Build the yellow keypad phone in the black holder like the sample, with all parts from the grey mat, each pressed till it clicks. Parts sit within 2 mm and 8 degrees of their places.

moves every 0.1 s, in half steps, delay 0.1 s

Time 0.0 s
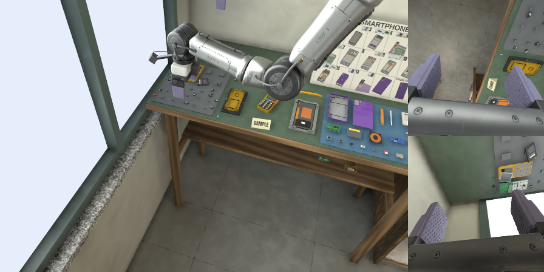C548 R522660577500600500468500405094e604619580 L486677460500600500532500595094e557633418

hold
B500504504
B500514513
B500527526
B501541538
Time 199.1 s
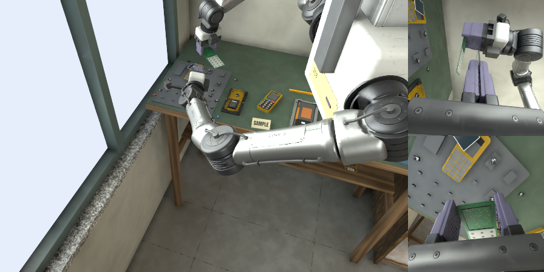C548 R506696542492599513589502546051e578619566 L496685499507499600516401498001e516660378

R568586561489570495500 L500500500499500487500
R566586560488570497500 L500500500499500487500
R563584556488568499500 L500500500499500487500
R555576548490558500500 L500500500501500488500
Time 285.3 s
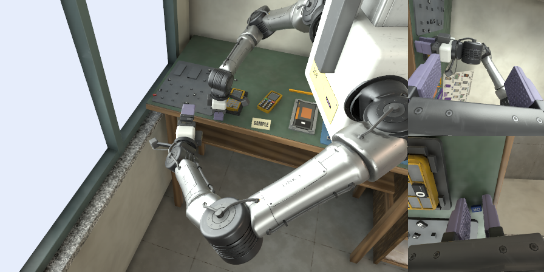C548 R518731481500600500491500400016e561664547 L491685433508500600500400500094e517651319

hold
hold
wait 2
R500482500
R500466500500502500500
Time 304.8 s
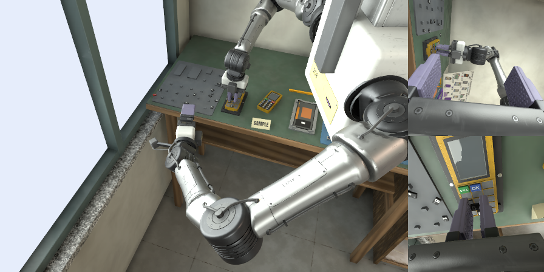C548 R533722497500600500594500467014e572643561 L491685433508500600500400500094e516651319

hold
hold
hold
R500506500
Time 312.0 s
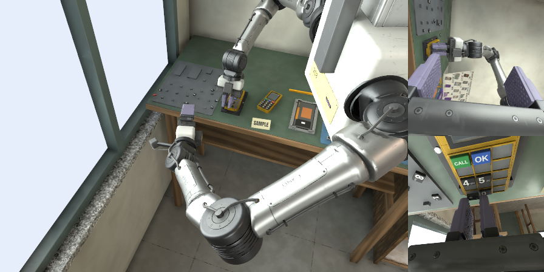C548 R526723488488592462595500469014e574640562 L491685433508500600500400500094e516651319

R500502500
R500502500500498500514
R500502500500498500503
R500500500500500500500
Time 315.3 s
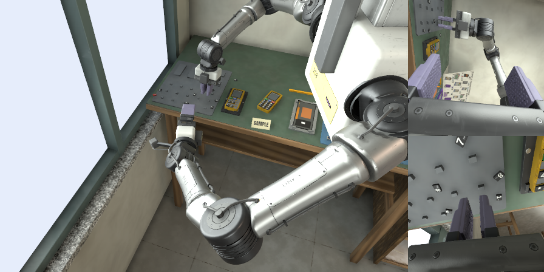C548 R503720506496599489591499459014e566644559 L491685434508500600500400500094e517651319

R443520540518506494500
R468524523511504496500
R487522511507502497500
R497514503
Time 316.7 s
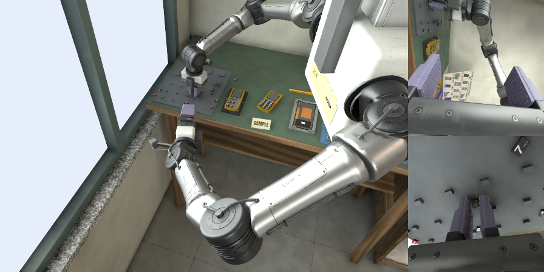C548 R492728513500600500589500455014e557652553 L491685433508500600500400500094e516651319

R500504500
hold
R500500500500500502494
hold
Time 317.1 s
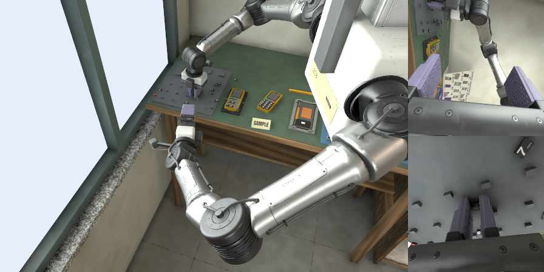C548 R492730513500600500589500455014e557653553 L491685433508500600500400500094e516651319

hold
hold
hold
hold
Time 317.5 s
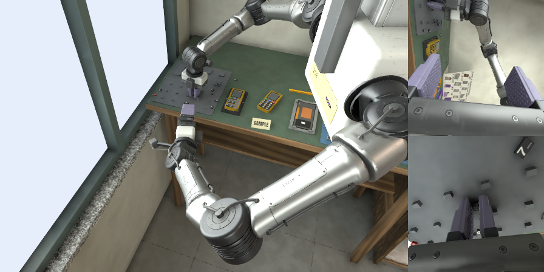C548 R492730513500600500589500455010e557652553 L491685433508500600500400500094e516651319

hold
hold
R500482500
R502466499500502500500
R512458494500514500500
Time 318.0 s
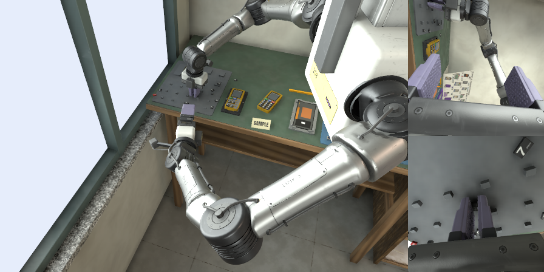C548 R493729513500600500589500455010e557652553 L491685433508500600500400500094e516651319

R528462486500528498500
R556474470500554498500
R580488455500576500500
R597496446500592500500
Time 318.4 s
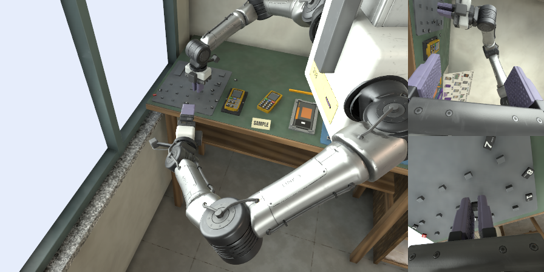C548 R498721510500600500578500438010e560648556 L491685434508500600501400500094e516651319

R603500444500600500500
R603502444500602500500
R601502445498600500500
R589506453498588500500
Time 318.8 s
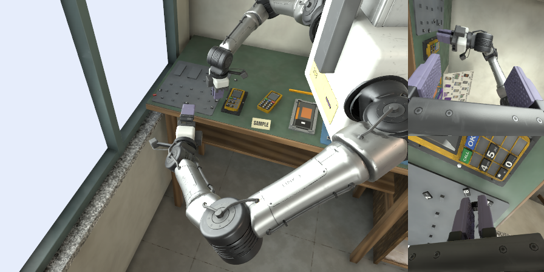C548 R519720498499600501521501402010e568648558 L491685433508500600500400500094e516651319

R571512461499570498500
R543516475500544498500
R519516488500520500500
R505510497500506500500
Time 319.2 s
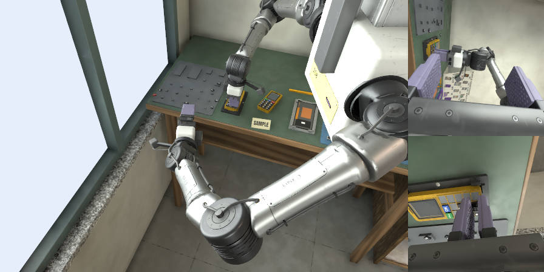C548 R534722490500600500470500404010e573652558 L491685433508500600500400500094e516651319

hold
hold
hold
R500506502
R499512504
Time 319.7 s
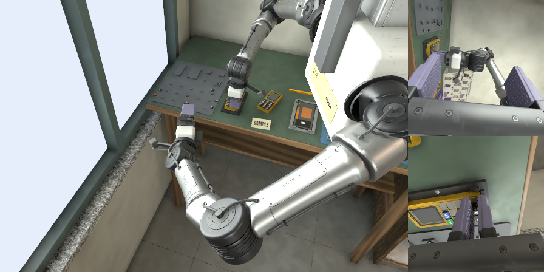C548 R534724489500600500468500405010e573653557 L491685433508500600501400500094e516651319

R500512502
R500506500
R500502500
R500502500500502500503
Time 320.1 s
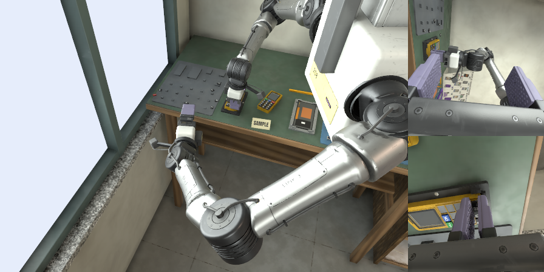C548 R534726490500600500468500405010e573654557 L491685433508500600500400500094e516651319

hold
R500502500500500500500
hold
hold
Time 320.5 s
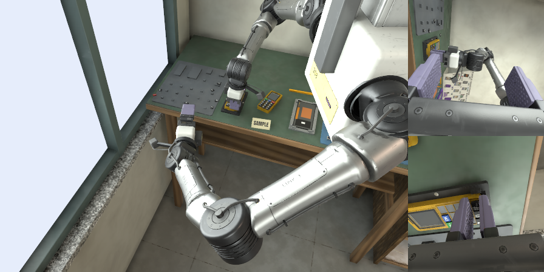C548 R534726490500600500467500405013e573654557 L491685433508500600500400500094e516651319

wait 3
R500492500
R501488502
R504490509
R505498515
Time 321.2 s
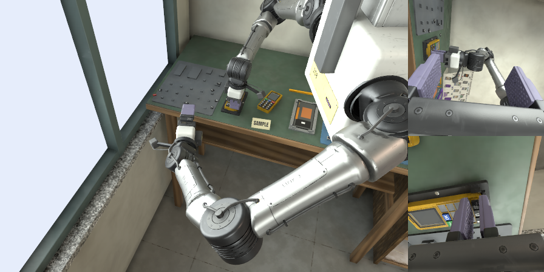C548 R534725490500600500468500405013e573653557 L491685433508500600500400500094e516651319

R503504513
R501510506
R500514500
R500514498
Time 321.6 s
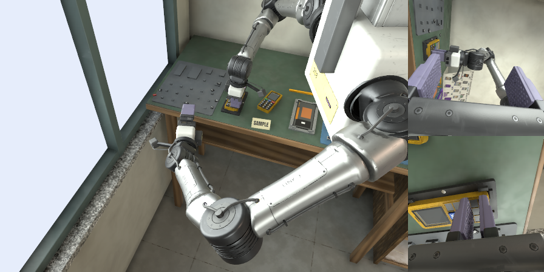C548 R535725492500600500468500405013e574651558 L491685434508500600500400500094e516651319

hold
hold
hold
R502494499
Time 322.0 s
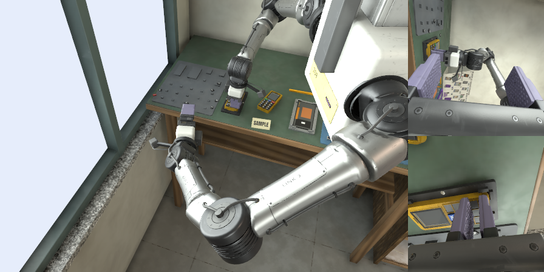C548 R535726492500600500468500405012e574652558 L491685434508500600501400500094e517651319

R498480500500500500510
R484478498500502500500
R465488502500504500500
R436496502500506500500e470514487
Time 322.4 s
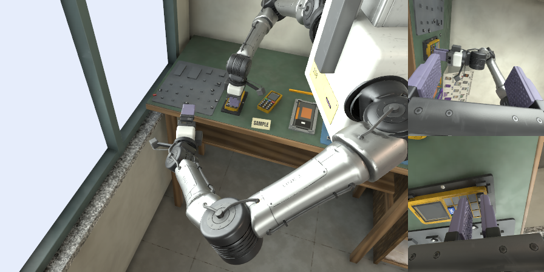C548 R533723492500600500467500406020e574651559 L491685434508500600500400500094e517651319

R412500500500508500500
R408502499500508500500
R424508499500506500500
R455512500
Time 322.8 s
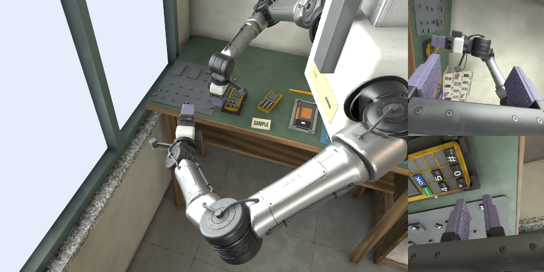C548 R516723492500600500462500408022e567655555 L491685433508500600501400500094e517651319

R479512501
R494508501
hold
R500500500
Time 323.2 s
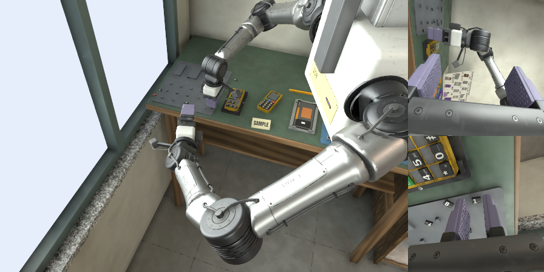C548 R512725493500600500461500408022e564658552 L491685434508500600500400500094e516651319

hold
R500500500500502500500
R500510500500504500500
R500518500500506500500
R500522500
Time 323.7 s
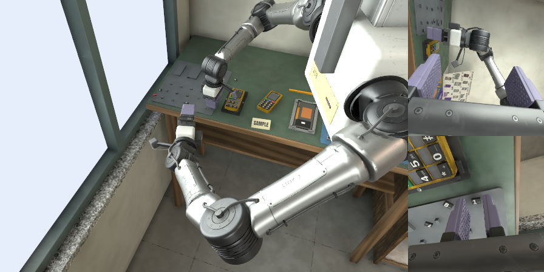C548 R512726493500600500460500409022e564659552 L491685433508500600501400500094e516651319

R500518500
R500514500
R500508500
hold
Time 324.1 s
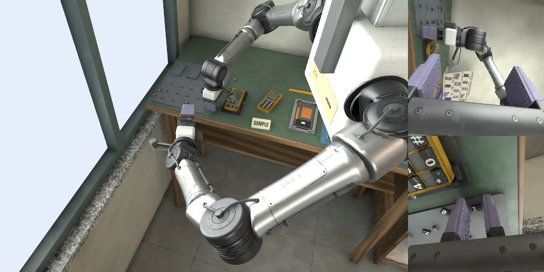C548 R512730493500600500458500409022e564661551 L491685433508500600501400500094e516651319

hold
R500500500500500500488
hold
hold
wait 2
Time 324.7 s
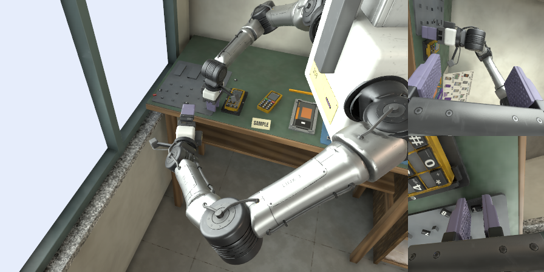C548 R512730493500600500458500409016e564661551 L491685433508500600500400500094e516651319

hold
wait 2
R500482500
R500466500500498500500
R503462503500488500500
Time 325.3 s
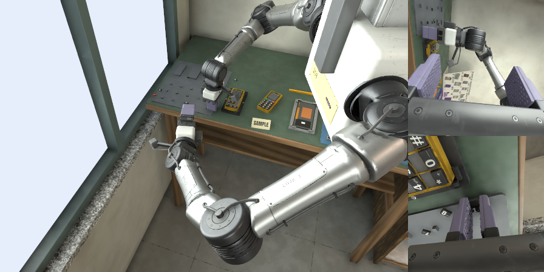C548 R512729493500600500458500409014e564660551 L491685433508500600500400500094e516651319

R509470506500474500500
R520482511500452500500
R527492515500430500500
R533496518500414500500
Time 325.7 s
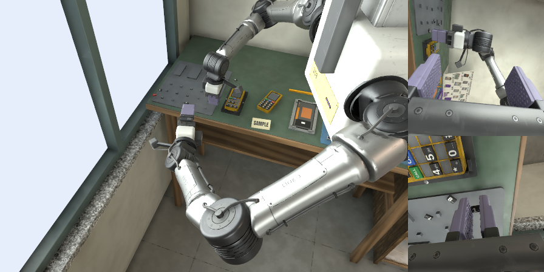C548 R514722494500600500476500403014e565655554 L491685433508500600501400500094e516651319

R534498520500408500500
R536500521500406498500
R537500519500404498500
R537500519500404500500
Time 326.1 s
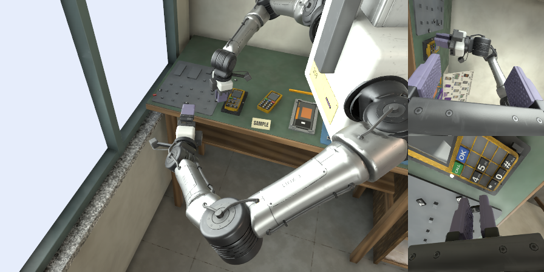C548 R521722498500600500540500408014e568648558 L491685433508500600500400500094e516651319

R536502521500406500500
R531504517500422500500
R522506511500440500500
R513508507500462500500
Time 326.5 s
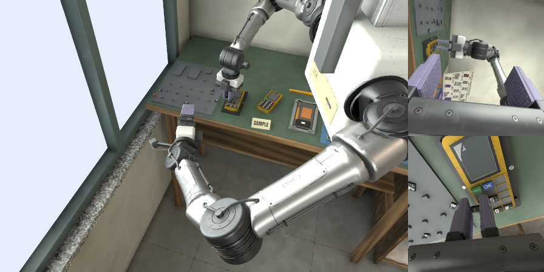C548 R528722501500600500587500451014e572641561 L491685434508500600500400500094e516651319

R505510503500482498500
R501508502
hold
R500500500
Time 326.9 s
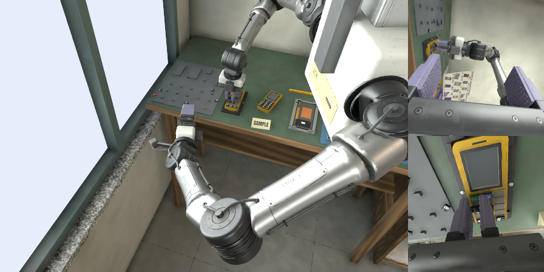C548 R530724502500600500594500467014e572641562 L491685433508500600501400500094e516651319

hold
hold
R500506498500498502500
R502510499
R502510499
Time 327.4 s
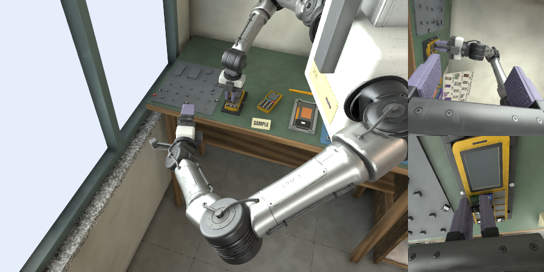C548 R530725502500600500595500468014e572641562 L491685433508500600501400500094e516651319

hold
R500502500
R500502500500500500515
hold
hold
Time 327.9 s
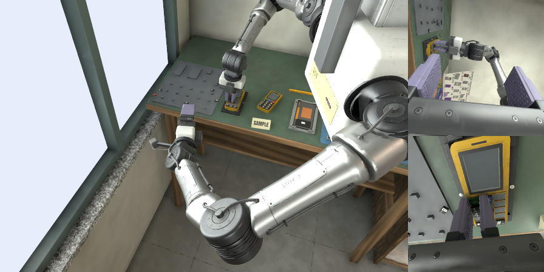C548 R530726502500600500595500468014e572642561 L491685433508500600500400500094e516651319

hold
R500502500500500500506
R502502500500500498494
hold
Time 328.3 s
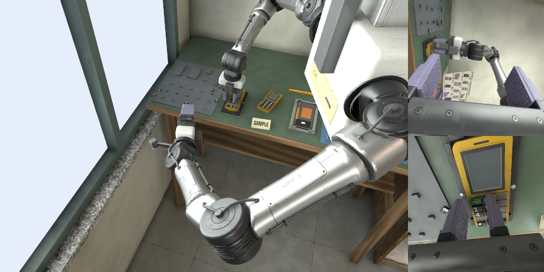C548 R530726502500600500595500468028e572642561 L491685434508500600501400500094e516651319

R502502500500500500500
hold
hold
hold
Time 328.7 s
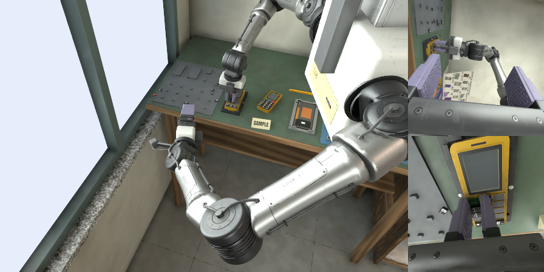C548 R530726502500600500595500468016e572642561 L491685433508500600500400500094e516651319

hold
R498494500
R500490498
R508490492
R515496487
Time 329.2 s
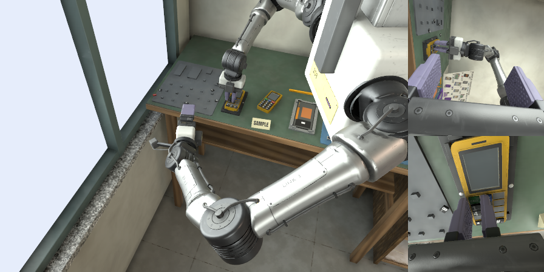C548 R530725502500600500595500468016e572641562 L491685433508500600500400500094e516651319

R513504489
R507510496
R500514500
R500514500
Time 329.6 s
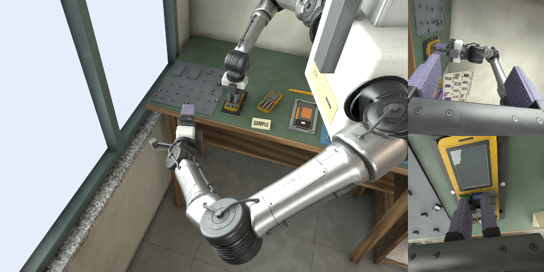C548 R533725500500600500595500468016e573642561 L491685433508500600500400500094e516651319

R500512500
hold
hold
R500494500
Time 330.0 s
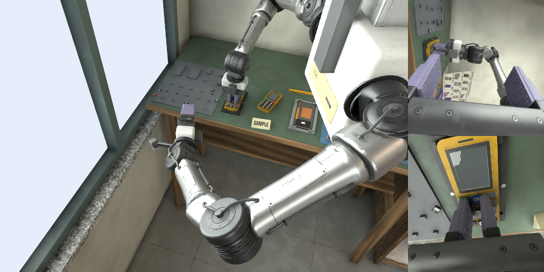C548 R533726500500600500595500468016e573643561 L491685434508500600501400500094e516651319

R498478500
R485472501500504500500
R468480505500510500500
R440490509500522500500
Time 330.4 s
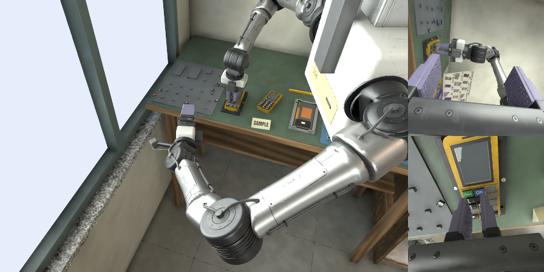C548 R531722500500600500594500466016e572641562 L491685434508500600500400500094e516651319

R415496511500530500500e466516486
R396498513500536500500
R386498515500538500500
R386500515500540500500
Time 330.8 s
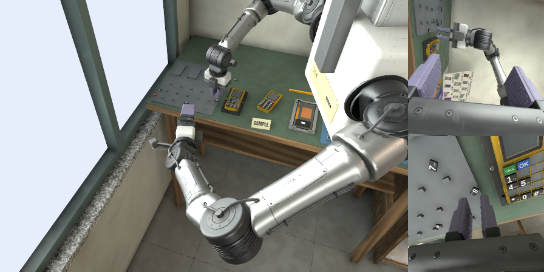C548 R513721503500600500584500446016e566644559 L491685433508500600501400500094e517651319

R386500515500540502500
R386500515500540502500
R385500516500540500500
R385498516500540500500
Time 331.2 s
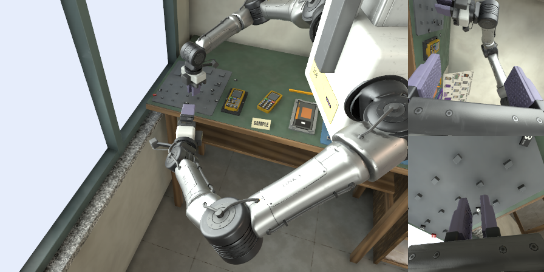C548 R489721507500600499565499424016e556652552 L491685434508500600500400500094e517651319

R385498516502538500500
R386500515502538500500
R390502513501538502500
R407508511501534502500
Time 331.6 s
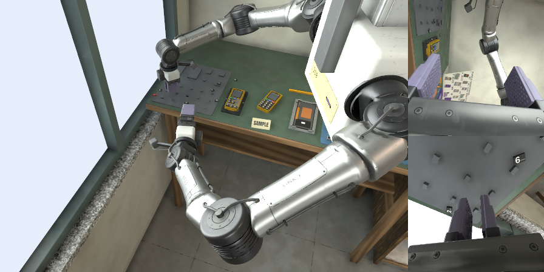C548 R465721510501600499541499409016e541658541 L491685434508500600500400500094e517651319

R428514510501526502500
R457518507502514500500
R481518504502506500500
R493512503
